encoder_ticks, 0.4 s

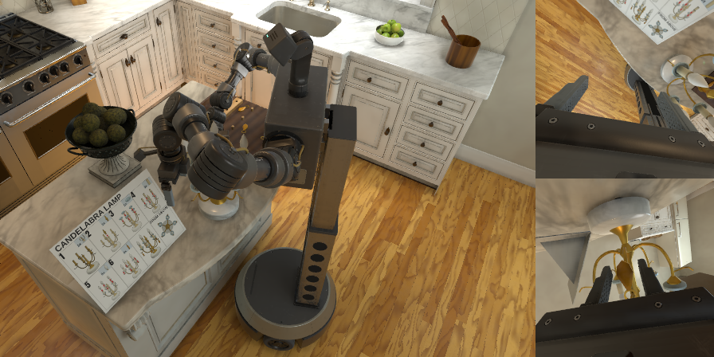R joints 66 49 -111 108 -10 33 43, 367 -103 128, -24 93 -28, -97 -24 1, 42. L joints 159 50 -130 131 -79 41 159, 360 361 441, 0 0 -100, 0 -100 0, 110. Torso joints 915. Base. Camera 10 1128 1341, 7 -68 -73, -99 -15 4
2798,2608,787,3276,1938,2420,2538,42,3860,2620,564,3534,1153,2519,3858,110,915,0,0,2048

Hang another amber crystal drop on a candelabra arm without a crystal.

2810,2633,787,3272,1925,2450,2533,42,3860,2619,564,3535,1154,2519,3860,110,915,0,0,2048
